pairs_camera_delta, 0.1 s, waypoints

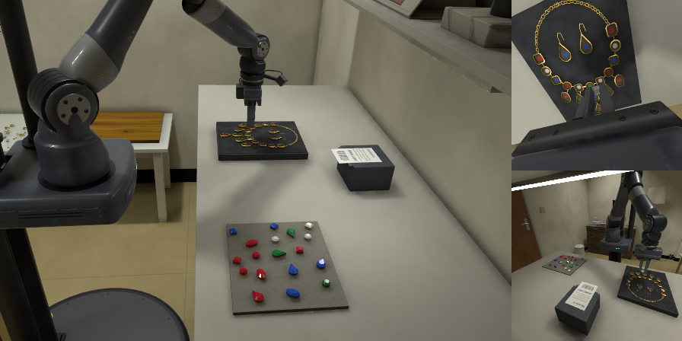R -15 -144 1267, -4 86 51, 7 51 -85, 14. Base. Camera 1428, 4 -86 -51

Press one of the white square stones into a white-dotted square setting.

position x=+0 y=-18 z=+30 rotation rx=+0.6 ry=-1.2 rz=-1.1 grip=-14 | base forward=+0 left=+0 turn_left=+0.0
